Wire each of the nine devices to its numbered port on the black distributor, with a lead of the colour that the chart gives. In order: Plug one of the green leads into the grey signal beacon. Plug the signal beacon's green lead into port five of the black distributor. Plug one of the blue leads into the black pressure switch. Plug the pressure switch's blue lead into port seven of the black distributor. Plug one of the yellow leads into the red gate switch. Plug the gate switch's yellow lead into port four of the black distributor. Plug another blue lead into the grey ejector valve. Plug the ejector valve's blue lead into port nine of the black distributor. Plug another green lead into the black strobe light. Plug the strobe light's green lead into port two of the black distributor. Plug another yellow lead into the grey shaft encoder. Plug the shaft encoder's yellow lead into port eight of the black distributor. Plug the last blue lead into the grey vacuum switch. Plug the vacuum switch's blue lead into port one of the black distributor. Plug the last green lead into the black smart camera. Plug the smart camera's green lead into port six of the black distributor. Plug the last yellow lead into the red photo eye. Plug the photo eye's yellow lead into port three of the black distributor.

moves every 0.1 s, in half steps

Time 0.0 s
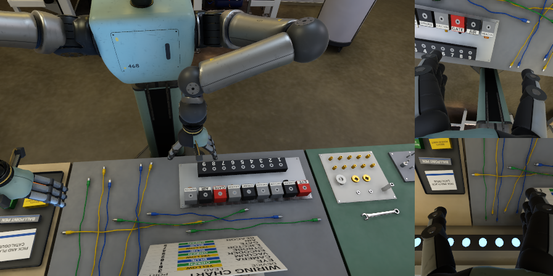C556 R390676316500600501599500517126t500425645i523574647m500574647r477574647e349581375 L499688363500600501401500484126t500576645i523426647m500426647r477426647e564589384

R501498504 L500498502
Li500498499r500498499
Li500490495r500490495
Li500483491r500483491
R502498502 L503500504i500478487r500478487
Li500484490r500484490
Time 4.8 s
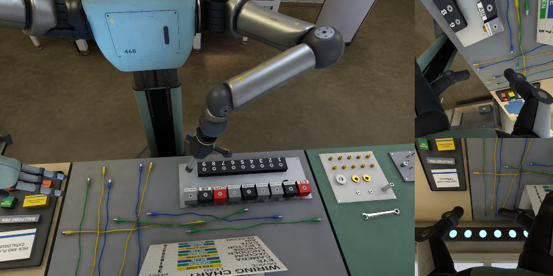C556 R390661316500600501599500517052t500458641i523599633m500528631r477599633e349566375 L500692360478597507464499407052t500542641i523398629m500472631r477398629e578596388

Rt500510488m500495500 L504524499502464508500t500490488m500503499
Rt500510492m500497500 L504522499502464508500t500490492m500502500
Rt500508496 L502522498500462508500t500492496
Rt500507499 L502522498500462508500t500495500m500501500e520522518
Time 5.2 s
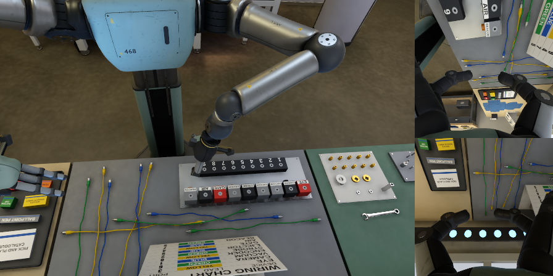C556 R390661316500600501599500517036t500470629i523599633m500523631r477599633e349566375 L501698359471596501492499400037t500530629i523398629m500475631r477398629e583602392

Rt500506500 L502522500500464508500t500501503i500502502m500508497r500502502
Rt500505500i500504497m500498499r500504497 L504522499500464508500t500497501i500500499m500501500r500500499
Rt500506499i500502498m500494498r500502498 L504524499498462509500
Rt500501500i500504497m500499500r500504497 L504522497498462509500
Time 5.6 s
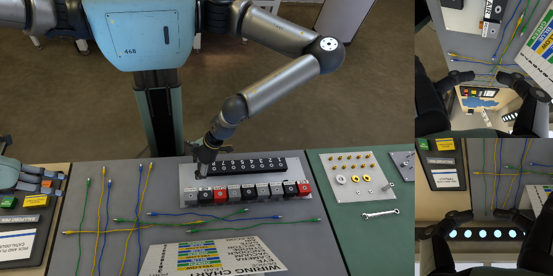C556 R390661316500600501599500517028t500476628i523600631m500521630r477600631e349567375 L501703358467594492520499402032t500528630i523400631m500478630r477400631e587608396

Ri500502498m500498499r500502498 L502522498498464509500t500498499i500498498r500498498
Rt500500501m500503501 L502522498495464507500i500498498m500499500r500498498
L504524499495462507500
Ri500502498r500502498 L502522500495464507500e509524514
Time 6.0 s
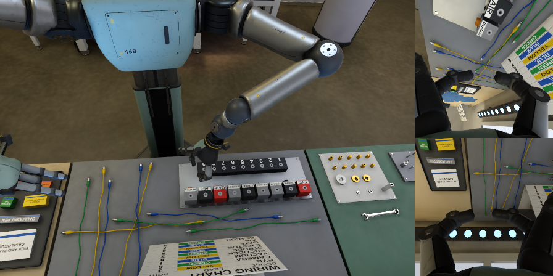C556 R390661316500600501599500517027t500476629i523600631m500521630r477600631e349566375 L502708357465592480546498411032t500526629i523402633m500477631r477402633e590614400

Ri500503497r500503497 L504524497495464507500i500498498r500498498e508518511
L504522497495464507500i500495496r500495496
L502522498496462509500
L500522500495464507500
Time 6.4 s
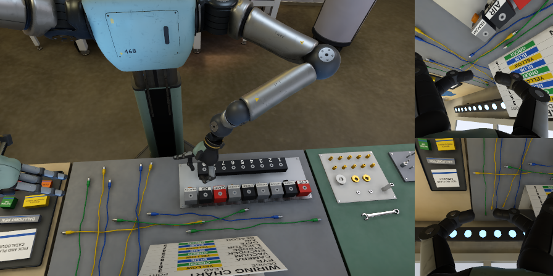C556 R390661316500600501599500517028t500477629i523600631m500522630r477600631e349566375 L502714356468589468569499428032t500526629i523401632m500476631r477401632e591619403

Ri500504497r500504497 L500512500497478505500
L500502502r500498498
Ri500503497r500503497 L502498502500500500500
Ri500501499r500501499
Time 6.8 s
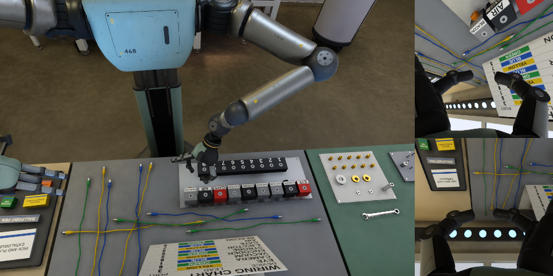C556 R390661316500600501599500517028t500477629i523603629m500522630r477603629e349566375 L502715356469588464576500435032t500526629i523399630m500476631r477399631e591621404

Lr500497498
hold
Lr500498498
R501496504
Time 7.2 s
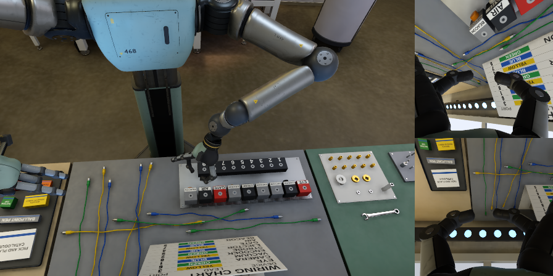C556 R390661316500600501599500517028t500477629i523603629m500522630r477603629e349566375 L502715356469588464576500435032t500526629i523399630m500476631r477397629e591621404

L499498504
hold
R499498504
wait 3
R498498502
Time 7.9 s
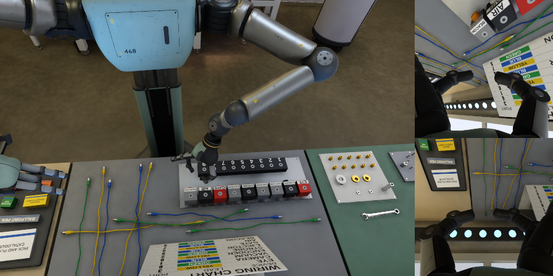C556 R390661317500600501599500517028t500477629i523603629m500522630r477603629e349566375 L502715356469588464576500435032t500526629i523399630m500476631r477397629e591621404

R492498502498500498500
R484498499495498497500
R475498499495496495500e485500515
R469498498493496495500e482498522
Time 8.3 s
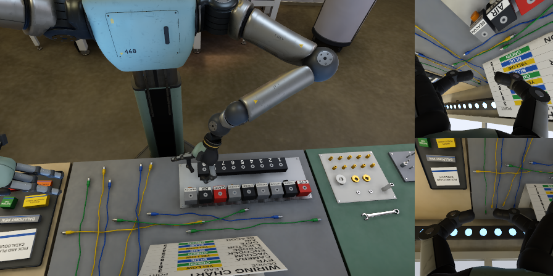C556 R387661316502600498598498518028t500477629i523603629m500522630r477603629e346567377 L502715356469588464576500435032t500526629i523399630m500476631r477397629e591621404

R465498497491496494500e475502528
R461500498490496492500e469506531
R459502498490494490500e468510533
R459506500487494488500e463514540
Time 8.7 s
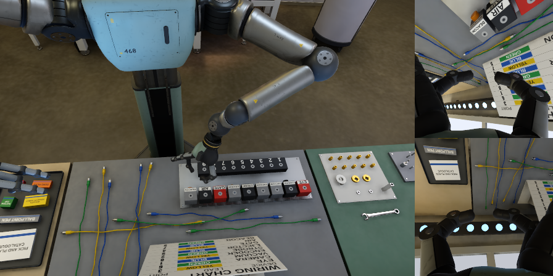C556 R379661315508599492597494522028t500477629i523603629m500522630r477603629e339568385 L502715356469588464576500435032t500526629i523399630m500476631r477397629e591621404

R460508502487492486500e460520543
R464512501485490487500e460526543
R468518502483490485500e458534545
R475524505480488484500e459542547
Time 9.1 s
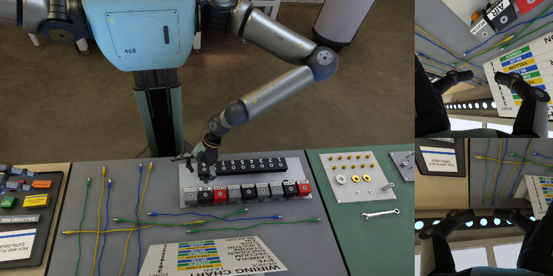C556 R371664314520596482594486530028t500477629i523603629m500522630r477603629e329574395 L502715356469588464576500435032t500526629i523399630m500476631r477397629e591621404

R479530506480488484500e460552545
R483538507483488487500e463560538
R482550512485492489500e468566533
R481564518490496490500e470576533
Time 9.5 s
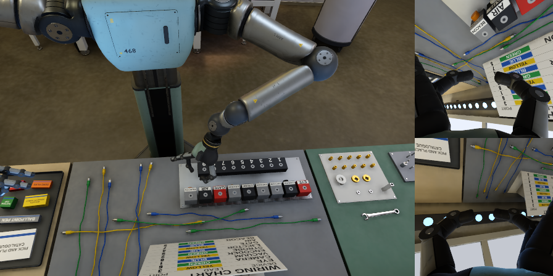C556 R367673315533590472590480540028t500477629i523603629m500522630r477603629e321587405 L502715356469588464576500435032t500526629i523399630m500476631r477397629e591621404

R484576524496500493500e476584523
R495590527505502493500e482592510
R514596530509500492500e489596498
R535598532509496492500e496598493
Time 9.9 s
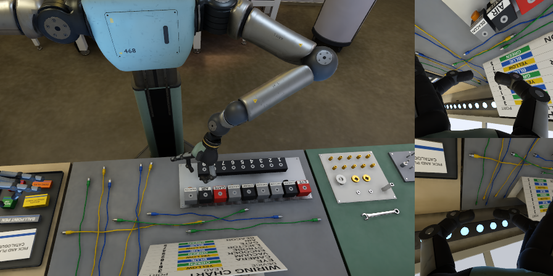C556 R366692320539588474588473539028t500477629i523603629m500522630r477603629e317606408 L502715356469588464576500435032t500526629i523399630m500476631r477397629e591621404

R557598531511492492500e507600484 L502500502
R577590525509486492500e516596470
R591582525509480494500e526588456
R599578525508474498500e534578446
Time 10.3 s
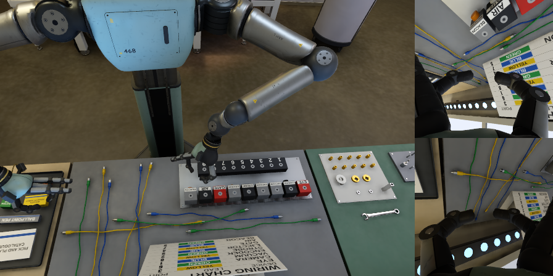C556 R381713326546587485582465546028t500477629i523603629m500522630r477603629e320625402 L502715356469588464576500435032t500526629i523399630m500476631r477397629e591621404

R609568523506470501500e542570436
R609556523504468501500e548558433
R604548522503464504500e551546430
R598540521502462508500e558534423
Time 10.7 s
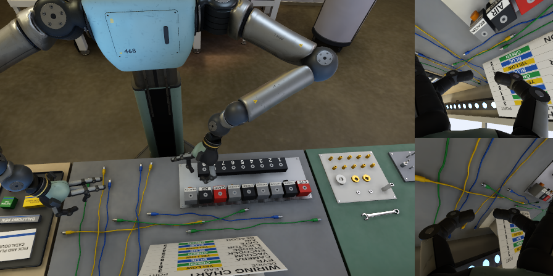C556 R405727331547588500568464564028t500477629i523603629m500522630r477603629e330638388 L502715356469588464576500435032t500526629i523399630m500476631r477397629e591621404

R589532519498462511500e560522425
R579524517496462513500e561512428
R566520515495460515500e563504428
R555516509493460516500e562494432
